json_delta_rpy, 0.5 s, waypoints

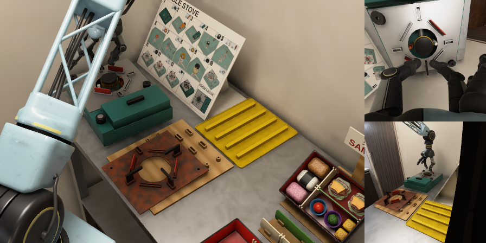R 732 427 145, -9 5 -99, -83 55 10, 19, tips 0 -22 176, 30 125 156, 0 21 178, -30 124 157. Camera -116 -457 969, 61 41 -68, 56 -83 1

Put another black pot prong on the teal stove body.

{"arm": {"position": {"x": -61.9, "y": -181.5, "z": 1.2}, "rotation": {"roll": 0.4, "pitch": -1.9, "yaw": -35.4}, "thumb": {"thumb_x": 0.0, "thumb_y": -0.1, "thumb_z": 0.0}, "index": {"index_x": 0.0, "index_y": -0.4, "index_z": 0.6}, "middle": {"middle_x": 0.0, "middle_y": 0.5, "middle_z": 0.0}, "ring": {"ring_x": 0.0, "ring_y": -0.1, "ring_z": 0.1}}}
